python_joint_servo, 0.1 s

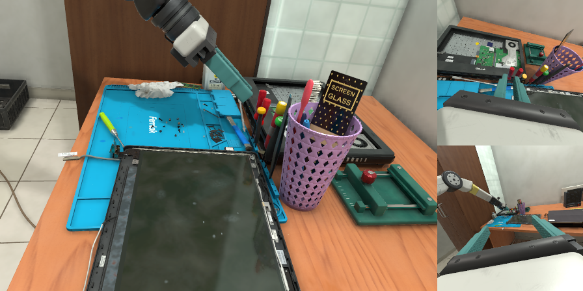R joints 18 40 1 123 87 77 14, 562 -24 256, 30 95 -7, 95 -30 1, 110. L joints 40 61 -4 60 49 6 -52, 746 722 105, 62 43 -66, 61 -79 6, 17. Camera 1041 243 343, -48 69 -54, 77 62 12
right.servo_j([0.322, 0.706, 0.017, 2.149, 1.510, 1.345, 0.236])
right.gripper.move(0.110)
left.servo_j([0.706, 1.068, -0.078, 1.050, 0.859, 0.099, -0.909])
left.gripper.move(0.017)

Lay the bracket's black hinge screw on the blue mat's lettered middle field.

left.servo_j([0.683, 1.086, -0.130, 1.013, 0.866, 0.135, -0.875])
